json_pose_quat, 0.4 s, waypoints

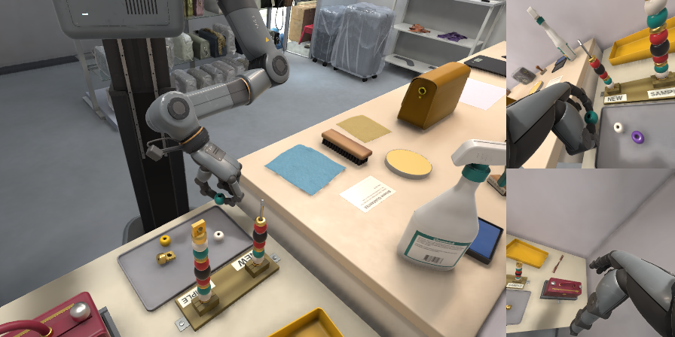R 549 -130 551, 0 0 -100, 100 0 0, 96, tips 17 -13 122, 29 106 123, 6 107 125, -18 107 121. L 462 174 114, 1 1 -100, -50 -86 -2, 9, tips 17 -28 107, 25 -63 109, 6 -45 64, -14 -43 57. Base. Camera 977 97 606, -76 22 -61, 24 97 4
{"right": {"position": [0.549, -0.130, 0.551], "rotation": [0.001, -0.707, -0.707, 0.000], "gripper": 0.096, "thumb": [0.017, -0.013, 0.122], "index": [0.029, 0.106, 0.123], "middle": [0.006, 0.107, 0.125], "ring": [-0.018, 0.107, 0.121]}, "left": {"position": [0.462, 0.174, 0.114], "rotation": [0.009, -0.966, 0.260, -0.005], "gripper": 0.009, "thumb": [0.017, -0.028, 0.107], "index": [0.025, -0.063, 0.109], "middle": [0.006, -0.045, 0.064], "ring": [-0.014, -0.043, 0.057]}, "base": [0.000, 0.000, 0.000]}

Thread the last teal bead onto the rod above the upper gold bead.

{"left": {"position": [0.503, 0.197, 0.195], "rotation": [0.008, -0.934, 0.358, -0.006], "gripper": 0.000, "thumb": [0.018, -0.033, 0.105], "index": [0.024, -0.057, 0.106], "middle": [0.006, -0.045, 0.063], "ring": [-0.013, -0.043, 0.056]}}
